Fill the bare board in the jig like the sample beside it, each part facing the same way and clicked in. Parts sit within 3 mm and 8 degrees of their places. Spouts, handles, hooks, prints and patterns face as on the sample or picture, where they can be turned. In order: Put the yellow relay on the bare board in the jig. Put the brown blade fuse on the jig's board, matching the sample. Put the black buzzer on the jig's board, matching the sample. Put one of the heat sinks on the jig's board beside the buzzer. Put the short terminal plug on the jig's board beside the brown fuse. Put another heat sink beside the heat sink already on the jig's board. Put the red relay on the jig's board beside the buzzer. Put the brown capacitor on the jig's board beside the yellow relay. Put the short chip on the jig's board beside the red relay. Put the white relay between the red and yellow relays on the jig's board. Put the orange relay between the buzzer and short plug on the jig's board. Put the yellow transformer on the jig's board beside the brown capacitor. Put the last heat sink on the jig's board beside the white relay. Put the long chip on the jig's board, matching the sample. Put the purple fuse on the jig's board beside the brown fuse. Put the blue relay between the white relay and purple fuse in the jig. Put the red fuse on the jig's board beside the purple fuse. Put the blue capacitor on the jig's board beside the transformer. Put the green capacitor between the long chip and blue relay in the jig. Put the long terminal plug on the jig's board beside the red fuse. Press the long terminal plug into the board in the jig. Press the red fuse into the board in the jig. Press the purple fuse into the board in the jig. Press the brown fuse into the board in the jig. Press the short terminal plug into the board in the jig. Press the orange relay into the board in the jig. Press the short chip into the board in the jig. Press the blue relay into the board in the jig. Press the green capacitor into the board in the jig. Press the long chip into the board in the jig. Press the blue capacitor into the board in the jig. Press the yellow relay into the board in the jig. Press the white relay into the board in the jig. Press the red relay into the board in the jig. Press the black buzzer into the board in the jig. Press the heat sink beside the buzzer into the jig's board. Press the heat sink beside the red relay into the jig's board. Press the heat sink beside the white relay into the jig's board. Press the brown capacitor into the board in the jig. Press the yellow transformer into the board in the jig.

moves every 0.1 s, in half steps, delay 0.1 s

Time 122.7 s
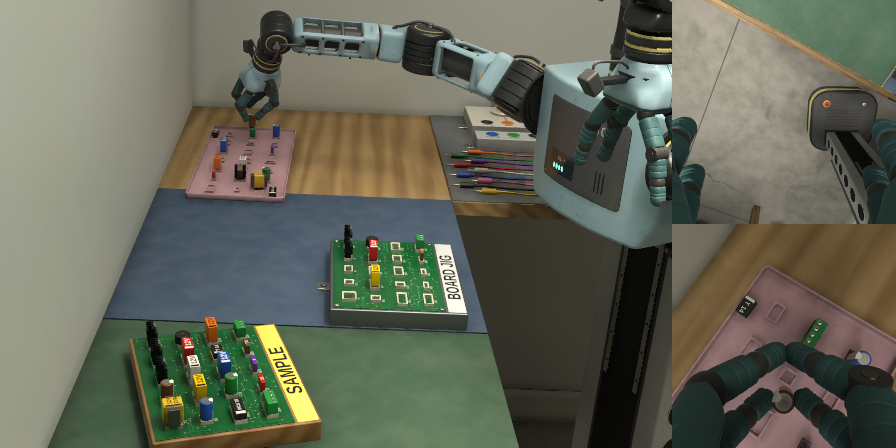C523 R458660778472587541584501555000t519495631i519508631m481514631r481485631e548619758 L585593523500600500456500590112t519566631i519434631m481434631r481566631e647575547

R526466401500452500500
R527484400501452499500
R529494398501450499500
R530498397499450499500
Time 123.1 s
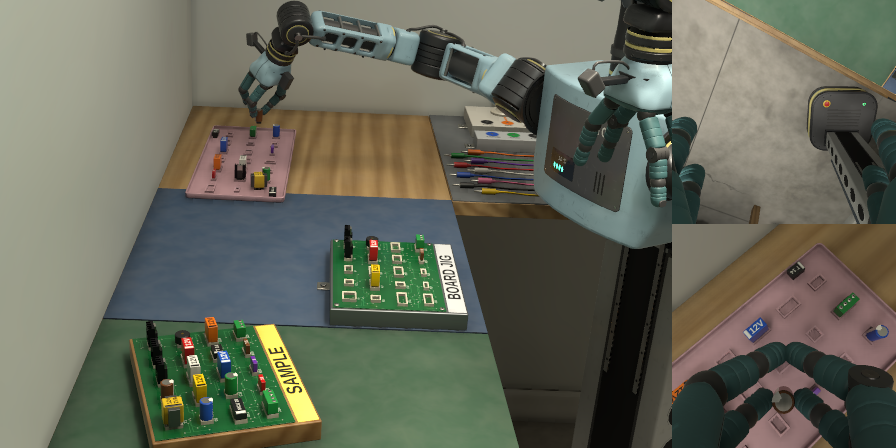C523 R462653759461586531562500578000t519495631i519508631m481514631r481485631e555623762 L585593523500600500456500590112t519566631i519434631m481434631r481566631e647575547

R530500397499450499500
R530500397499450499500
R528500396499448499500i500497498
R528500396499448499500
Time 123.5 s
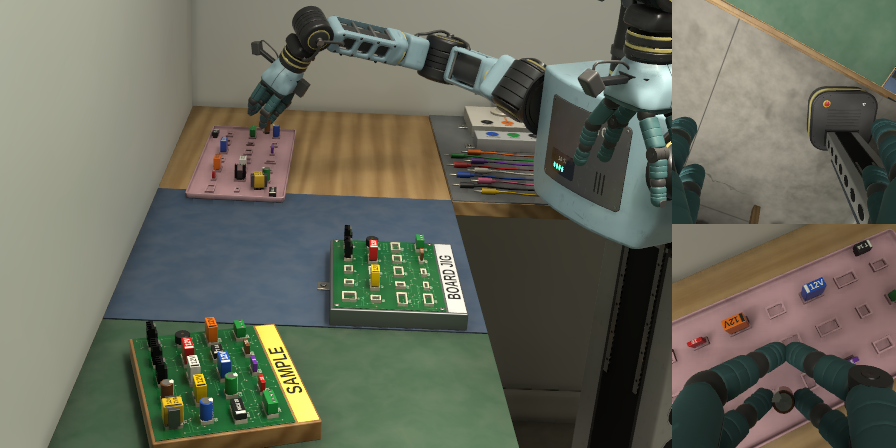C523 R466653743454587520540500592000t519495631i519508631m481514631r481485631e558625764 L585593523500600500456500590112t519566631i519434631m481434631r481566631e647575547

R530500394499450499500
R531500395499450499500t500502499
R531500395499450499500
R531500395499448499500
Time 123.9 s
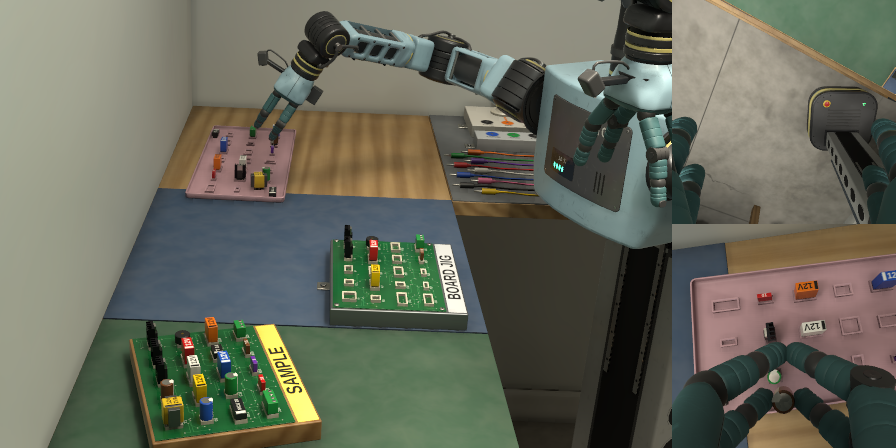C523 R471653723450587504508500600000t519495631i519508630m481514631r481485631e559625764 L585594523500600500456500590112t519566631i519434631m481434631r481566631e647575547

R531502395499448499500
R531502395499448499500
R531502395499450499500
R533500394499450499500
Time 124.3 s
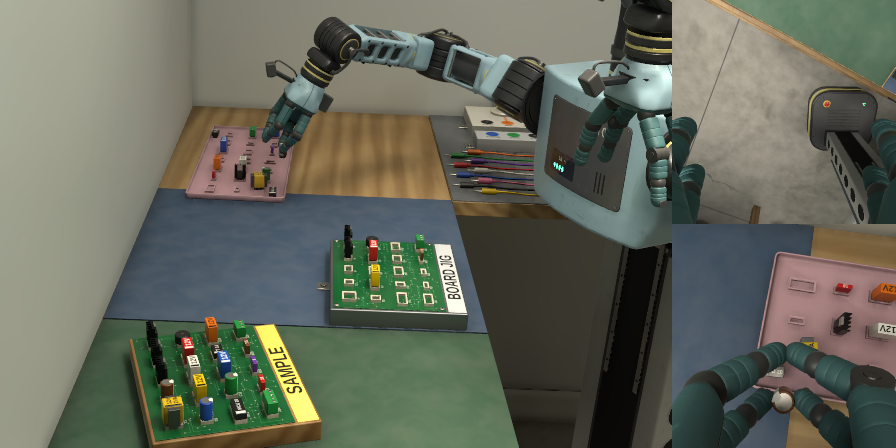C523 R476653705452587490478499598000t519495631i519508630m481514631r481485631e556623763 L585594523500600500456500590112t519566631i519434631m481434631r481566631e647575547

R534500395499448499500
R534500395499448499500
R533500397499448499500
R533500397499450499500e466468474
